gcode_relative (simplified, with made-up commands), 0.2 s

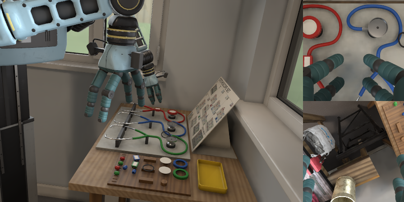R 536 -69 333, 0 0 -100, 0 100 0, 112, tips 19 -66 131, 19 66 131, -19 66 131, -19 -66 131. L 257 580 131, 32 17 -93, 46 -89 -1, 25, tips 19 21 131, 19 -21 131, -19 -21 131, -19 21 131. Base. Camera 868 -474 522, -49 81 -31, 83 54 9

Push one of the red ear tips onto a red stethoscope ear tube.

T1 G91 G1 X-0.8 Y0.4 Z0.4
T2 G91 G1 X13.3 Y-43.2 Z-5.0 A0.3 B-0.8 C-0.1 S25.0
